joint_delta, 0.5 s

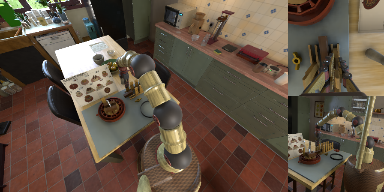R joints -9 38 20 68 0 54 -97, 739 117 132, 0 0 -100, 96 27 0, 9. Torso joints 356. Base. Camera 49 170 911, 53 -19 -83, -33 -94 0

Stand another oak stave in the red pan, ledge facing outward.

R499488495503500514501491 B500500500
